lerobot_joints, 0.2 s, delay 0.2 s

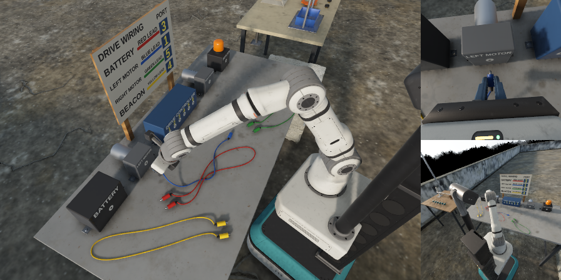R joints -50 29 92 -28 36 54, 529 462 56, 48 14 -87, 27 -96 0, 13. Torso joints 311. Base. Camera 14 724 852, 44 -47 -77, -74 -68 -1
{"j1.pos": -50.0, "j2.pos": 29.3, "j3.pos": 92.4, "j4.pos": -28.2, "j5.pos": 36.2, "j6.pos": 53.7, "grip.pos": 12, "t1.pos": 311.2, "forward.pos": 0.0, "left.pos": 0.0, "turn_left.pos": 0.0}

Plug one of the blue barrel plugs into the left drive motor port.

{"j1.pos": -48.7, "j2.pos": 31.7, "j3.pos": 88.3, "j4.pos": -26.5, "j5.pos": 37.3, "j6.pos": 50.8, "grip.pos": 0, "t1.pos": 311.3, "forward.pos": 0.0, "left.pos": 0.0, "turn_left.pos": 0.0}
